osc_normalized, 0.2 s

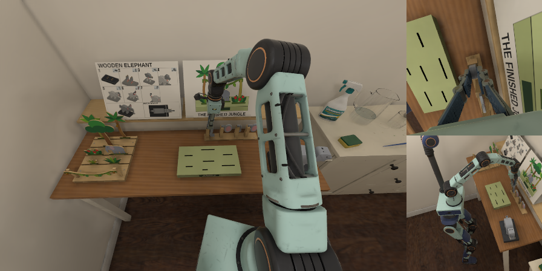R 568 257 118, -2 7 -100, 96 28 0, 15. Base. Camera -6 153 747, 61 15 -78, 24 -97 0

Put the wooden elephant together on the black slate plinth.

[-0.001, -0.001, 0.049, 0.000, 0.000, 0.000, 1.00, 0.000, 0.000, 0.000]
